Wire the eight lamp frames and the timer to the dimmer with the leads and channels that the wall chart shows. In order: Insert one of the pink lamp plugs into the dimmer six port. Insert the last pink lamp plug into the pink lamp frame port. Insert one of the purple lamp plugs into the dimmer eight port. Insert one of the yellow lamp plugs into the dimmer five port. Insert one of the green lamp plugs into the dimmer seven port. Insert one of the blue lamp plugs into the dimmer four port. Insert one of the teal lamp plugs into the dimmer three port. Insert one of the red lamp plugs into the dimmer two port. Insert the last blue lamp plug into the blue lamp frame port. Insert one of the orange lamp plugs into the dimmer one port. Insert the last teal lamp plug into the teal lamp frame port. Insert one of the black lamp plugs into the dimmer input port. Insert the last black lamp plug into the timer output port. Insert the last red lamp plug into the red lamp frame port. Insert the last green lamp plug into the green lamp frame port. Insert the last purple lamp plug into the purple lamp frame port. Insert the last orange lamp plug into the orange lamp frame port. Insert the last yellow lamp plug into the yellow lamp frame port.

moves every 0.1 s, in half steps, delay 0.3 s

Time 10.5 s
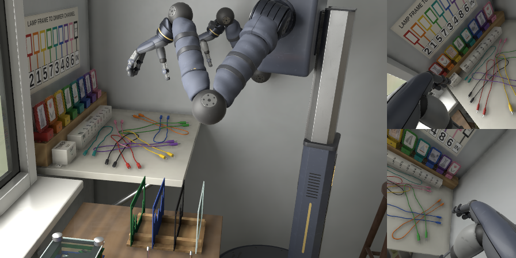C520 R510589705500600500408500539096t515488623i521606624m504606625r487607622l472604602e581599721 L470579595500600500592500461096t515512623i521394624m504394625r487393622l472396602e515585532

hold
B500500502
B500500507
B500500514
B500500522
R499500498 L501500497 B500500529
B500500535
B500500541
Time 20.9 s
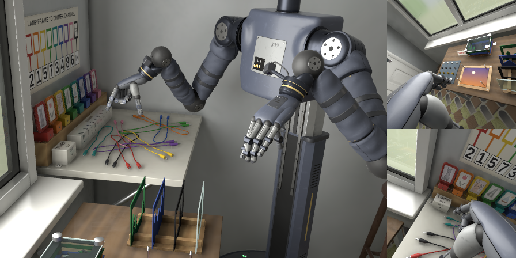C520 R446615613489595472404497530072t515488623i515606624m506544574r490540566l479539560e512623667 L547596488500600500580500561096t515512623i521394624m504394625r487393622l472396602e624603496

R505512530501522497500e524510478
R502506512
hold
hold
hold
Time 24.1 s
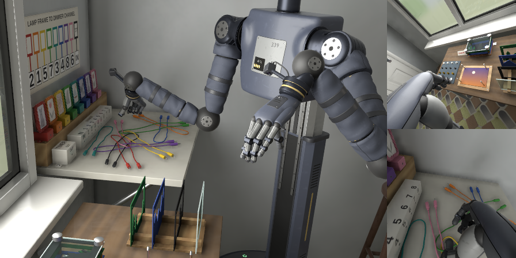C520 R437643683460590517552507585017t517524606i517567608m506544574r490540566l479539560e515627637 L547596488500600500580500561096t515512623i521394624m504394625r487393622l472396602e624603496

R488536558504536505500t500501500i500499500m501500500r500500499
R492532541501522504500t500503500i500498500m500500499
R497522525501510502500t500501501i500502501m500500501r500500501
R498512511501504502500l500500501
hold
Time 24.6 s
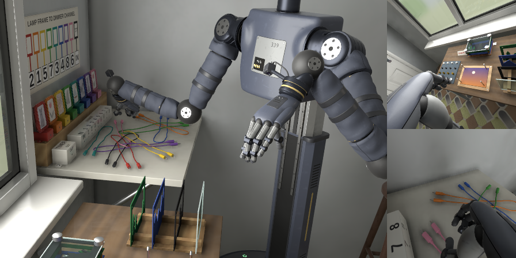C520 R433652702466586538584509554013t517526606i518565607m507544574r490540566l479539559e501622642 L547596488500600500580500561096t515512623i521394624m504394625r487393622l472396602e624603496

hold
R495510508
R489524517499500498500
R489532521
R491534521
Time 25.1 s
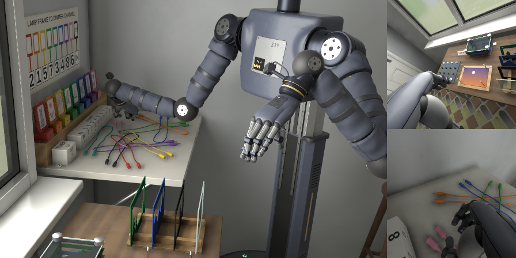C520 R433654705467586539585510552013t517527607i518567608m506543575r490540567l478539560e500621643 L547596488500600500580500561096t515512623i521394624m504394625r487393622l472396602e624603496

R494528513
R500518504
R501508502
hold
hold
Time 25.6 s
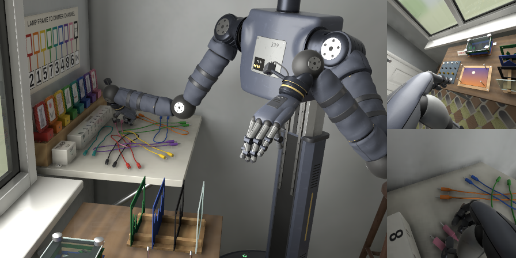C520 R430662709467586539585509551013t517527607i518567608m506543575r490540567l478539560e498620646 L547596489500600500580500561096t515512623i521394624m504394625r487393622l472396602e624603496

hold
Ri499500500
Rt500505500i500495500
hold
Ri500495500
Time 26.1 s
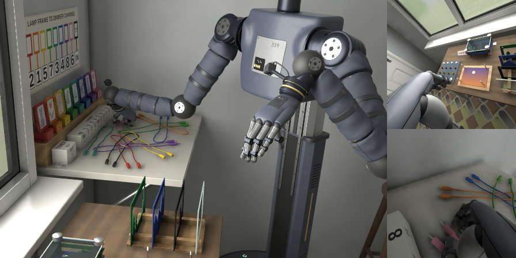C520 R430662709467586539585510551013t517527607i518566608m506543575r490540567l478539560e498620646 L547596488500600500580500561096t515512623i521394624m504394625r487393622l472396602e624603496

R500504500t500502500i500495500
hold
Rt500502500i500495501
Rt500503500i500495501
Rt500500499i500499499m500500499r500500499l500500499
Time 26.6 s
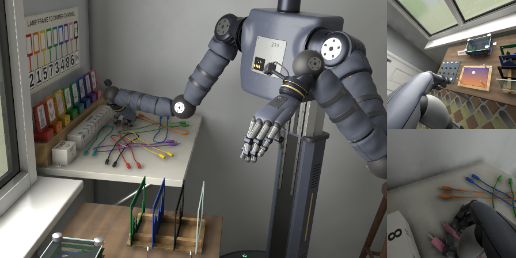C520 R430662709467586539585509551004t517532607i518560608m506543575r490540567l478539560e498620646 L547596488500600500580500561096t515512623i521394624m504394625r487393622l472396602e624603496

Rt501503497i501498497m500500497r500500497l500500498
Rt501506496i501495496l501500497
Rm500500497r500500497
Rt501505499i501494498m500500497r500500497l501501497
Rt501504499m500500497r500500497
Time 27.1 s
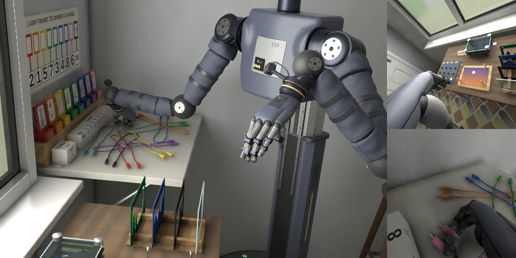C520 R430663709467586539585509551001t517534605i519557607m506544573r490540565l478539558e498620646 L547596488500600500580500561096t515512623i521394624m504394625r487393622l472396602e624603496

Ri501495498m500500497r500500497l500500498
Rm500500497r500500497l500500498
Rt501505498i501494497m500500497l500500498
Rm500500497r500501497l500501498
R500498500t501507497i502492496m500500497l500501498
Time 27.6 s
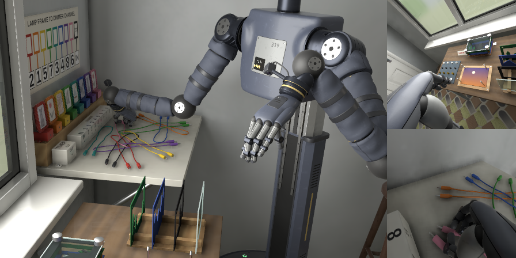C520 R431663709467586539585509551000t518535606i519556607m507544568r490540560l479540555e498620646 L547596488500600500580500561096t515512623i521394624m504394625r487393622l472396602e624603496

R500490500t501508497i502492495m500501498
R499478498500494500500i501492495m500501498r500501499l500501499
R498466494499486498500t501505499i500494497l500501499
R500468487501472497500t501503499i500495498r499502499
R499476481502456495500
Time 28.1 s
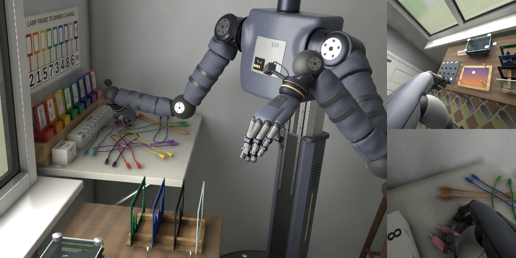C520 R430661709467586538585509552000t517535606i520556608m507544564r490541557l478541552e499620646 L547596488500600500580500561096t515512623i521394624m504394625r487393622l472396602e624603496

R498484477504444494500t501504499i500495497
R496486474504440494500m500500501e570526516
R498488473505438496500l501500501
R496490474505438496500t501505498
R493496477503444497500i501494496e562510551
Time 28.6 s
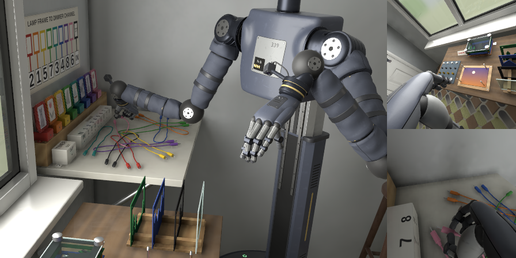C520 R430654704459587526560505580001t517534606i519556608m507545563r490543556l478542551e512626647 L547596488500600500580500561096t515512623i521394624m504394625r487393622l472396602e624603496

R487506482504454499500t501504498i501495497e548502570
R479518491502470499500t501505498e525496555
R476526498500486500500t501506498i501494496m500500499e497496527
R477522500500494500500t501505498l500500499
R483510500t501504499i501495497
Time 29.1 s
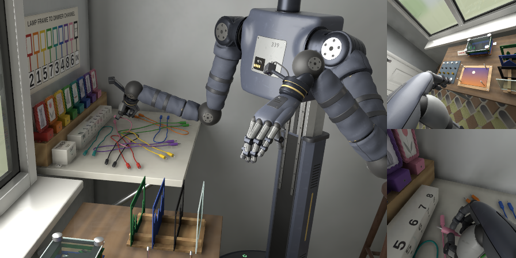C520 R427654697453588507515500599001t517534606i519556608m507545563r490543556l478542551e525628659 L547596488500600500580500561096t515512623i521394624m504394625r487393622l472396602e624603496

R492502501
Rm500500501l500500501
hold
hold
hold
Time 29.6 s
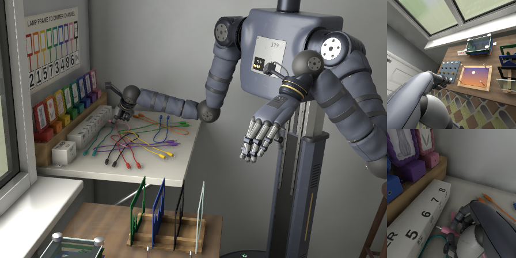C520 R423658697453588505510500599001t517534607i519556608m507545563r490543556l478542551e523628660 L547596488500600500580500561096t515512623i521394624m504394625r487393622l472396602e624603496

R496500501
R490500502499498498500
R486500503
R488500502
R490500502
R492500501
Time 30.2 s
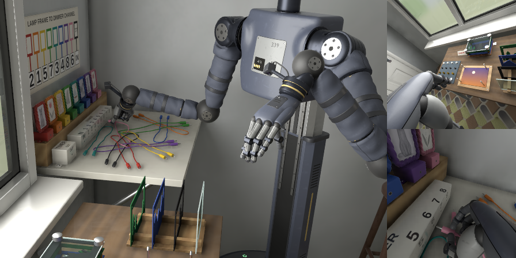C520 R421658697454588504510500600001t517534607i519556608m507545563r489543556l478542552e521627661 L547596488500600500580500561096t515512623i521394624m504394625r487393622l472396602e624603496

hold
R496500500t501505498i501494496
Rl501500500
Rt502507497i502493495m500500499
Rt502508497i502492495
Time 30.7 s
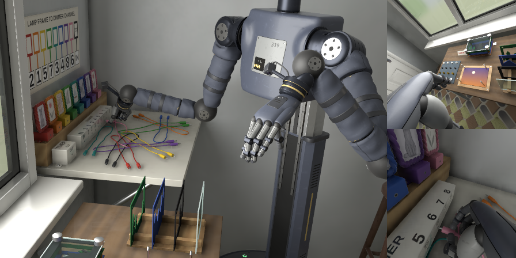C520 R420658698454588504510500600001t517534607i519556608m507545563r489543556l478542552e519627661 L547596488500600500580500561096t515512623i521394624m504394625r487393622l472396602e624603496

Ri502491494
Rt502509496i501490493l500500499
hold
hold
hold
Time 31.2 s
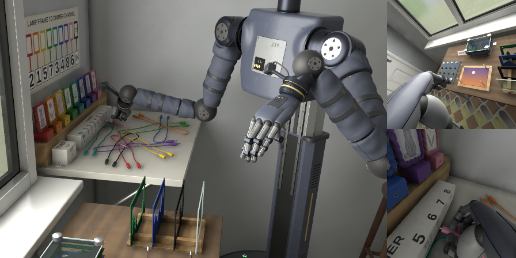C520 R419658698454588504510500600001t517535606i519556608m507545563r490543556l478542551e519627661 L547596488500600500580500561096t515512623i521394624m504394625r487393622l472396602e624603496

Rt502511495i502489492l501500500
R496498500t503516492i504484489m500500501
R493498498500502500500t503517491i502483487
R492500496500504500500
R491500499500506500500m500500499
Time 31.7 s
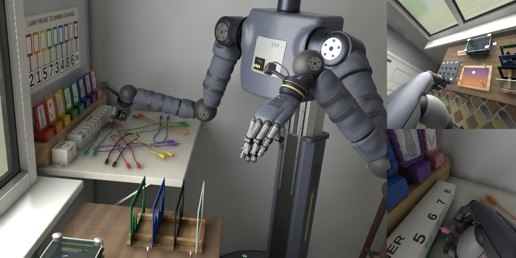C520 R420658698454589505510500600001t517535606i522556608m507545563r490543556l478542551e519627661 L547596489500600500580500561096t515512623i521394624m504394625r487393622l472396602e624603496

R490500502500506500500
R490500502500504500500
R490500502500504500500
R489498500500506500500
R485498501500508500500
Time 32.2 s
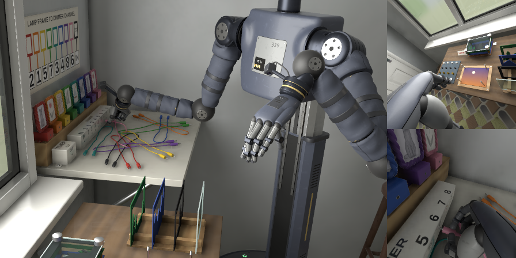C520 R418658698454589506514500599000t516535606i519556608m507545562r490543556l478542551e516626659 L547596488500600500580500561096t515512623i521394624m504394625r487393622l472396602e624603496

R484500502500508500500
R479498501501506502500
R477498502501504502500
R477498502
R477500502
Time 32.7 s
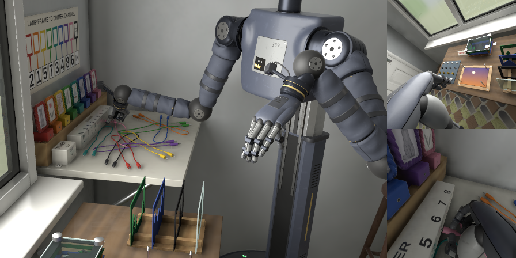C520 R417658697455589509520500598000t515535606i519556608m507545562r490543556l478542551e513626657 L547596488500600500580500561096t515512623i521394624m504394625r487393622l472396602e624603496

R481500501
Rt507516492
hold
hold
Rt504508496i502490494
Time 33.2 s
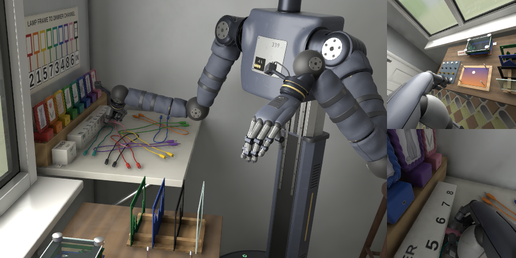C520 R415658698455589510522500598000t515536606i519556608m507545562r490543556l478542551e511625657 L547596488500600500580500560096t515512623i521394624m504394625r487393622l472396602e624603496

R489498500500500500500t499500500i500499500
R494500500t500498500i500501500
R498502501t499497500i499503500
R504502499t500496500i499504499
R507500497t500496500i499504500
R506500500t500499500
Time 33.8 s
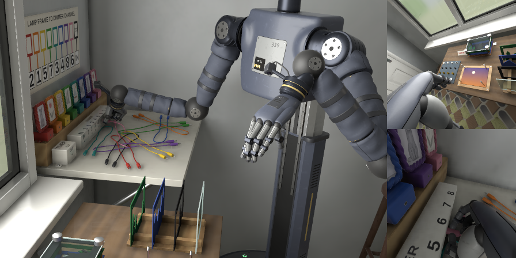C520 R414658698455589510522500598002t515534606i519557608m507545562r490543556l478542551e511625657 L547596488500600500580500561096t515512623i521394624m504394625r487393622l472396602e624603496

R504500500t501501500i500502500m500499504r500499502l500499501
R504494500t502501501m500498507r500499504l501498505
R510486498500502500500i500501500m500499509l500498504
R522472500500506500500r500499506l501498504
R532460501498514501500t501500500m500501504l501498503
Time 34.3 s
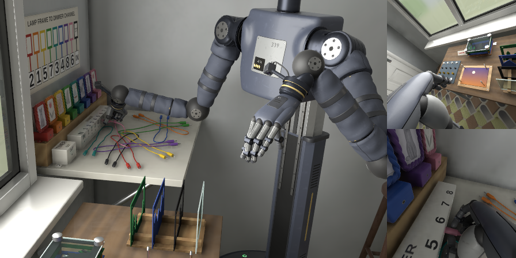C520 R416658697455589510521500598007t515531606i518562608m507544565r490542557l478541551e512625657 L547596488500600500580500561096t515512623i521394624m504394625r487393622l472396602e624603496

R536460504496530501500r500499504l501499503e494500485
R533468507497546503500m500500502r500500502e474494478
R518484508498558505500r500500502l500500501e454486468
R505496509496564506500l500500501e436476466
R499500509496566506500e429470471
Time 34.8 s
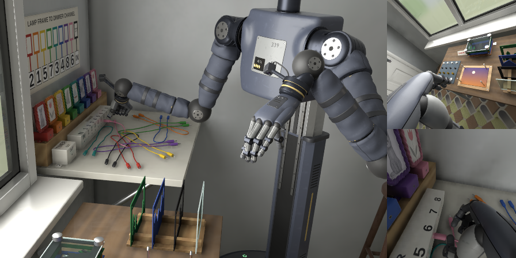C520 R423649698456588516537502593007t517531607i518563608m507544573r490541564l479538558e511626654 L547596488500600500580500561096t515512623i521394624m504394625r487393622l472396602e624603496

R499504509498562505500l500501501e432466479
R502516510500552504500
R505526509500540504500
R505528507499524503500
R503522503501510502500
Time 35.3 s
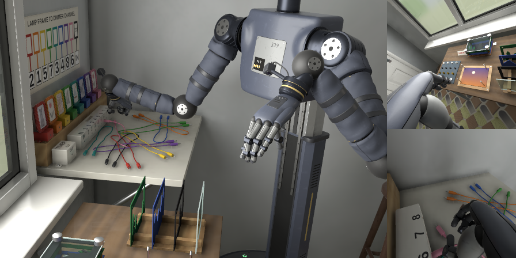C520 R425649702466587536582508557007t517531606i518563608m507543574r490541566l478539559e495618647 L547596488500600500580500561096t515512623i521394624m504394625r487393622l472396602e624603496

R503512501
R502504499
hold
hold
R493512509498502501500
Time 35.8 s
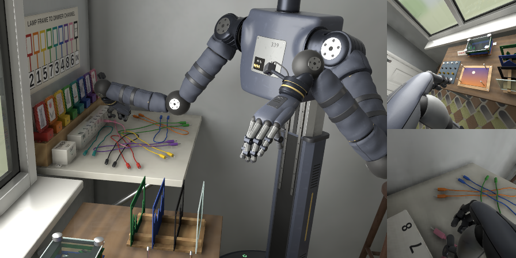C520 R426654703470586542589509544007t517531606i518563608m507543574r490541566l478539560e493617646 L547596488500600500580500561096t515512623i521394624m504394625r487393622l472396602e624603496

R488522519
R487528522
R488532519
R493528511
R498520505499500498500t500499500
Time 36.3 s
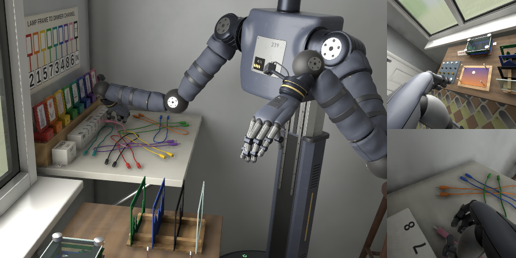C520 R424658706471586541590510543007t517531606i518563608m507543574r490541566l478539560e490615649 L547596488500600500580500561096t515512623i521394624m504394625r487393622l472396602e624603496

R500512500
R499508498500500500500t499499500
R499506498t498499500l501500500
hold
Rt498503500i500496500
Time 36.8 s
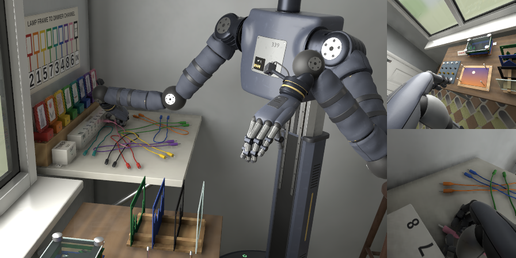C520 R423662708471586541590510542007t519531606i518563607m507543574r490541566l478539560e489614650 L547596488500600500580500561096t515512623i521394624m504394625r487393622l472396602e624603496

Rt499504500
Rt499504500i500496500
Rt499498500i500496501
Ri500496501
Rt499501499i500499499
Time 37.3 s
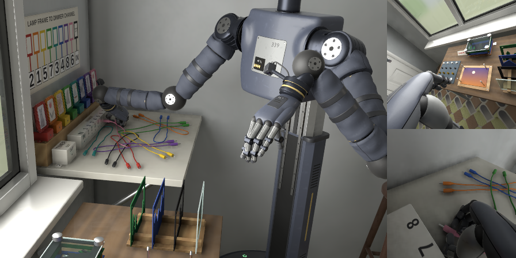C520 R423662708471586541590510542002t518534606i518559607m507543574r490541566l479539560e489614650 L547596488500600500580500561096t515512623i521394624m504394625r487393622l472396602e624603496

Rt500505498i501497498m500500497r500500497l500500498
Rt500508497i501495497
Rm500500497r500500497l501500497
Ri501494497m500500497r500500497
Rm500500497l501501498
